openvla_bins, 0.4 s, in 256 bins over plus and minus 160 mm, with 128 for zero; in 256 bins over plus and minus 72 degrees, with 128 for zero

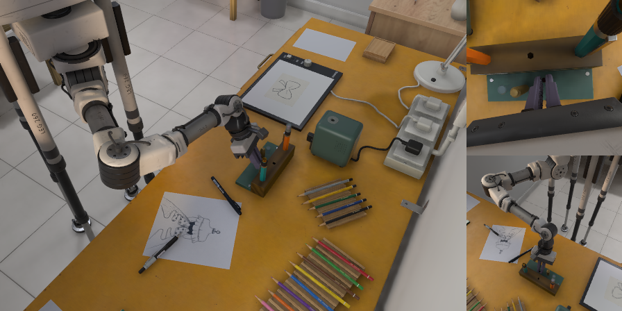R 80 25 1235, 42 73 54, -41 68 -61, 7. Base. Camera 1825, 1 -66 -75

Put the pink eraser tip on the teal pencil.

128 123 122 128 128 128 0 128 128 128
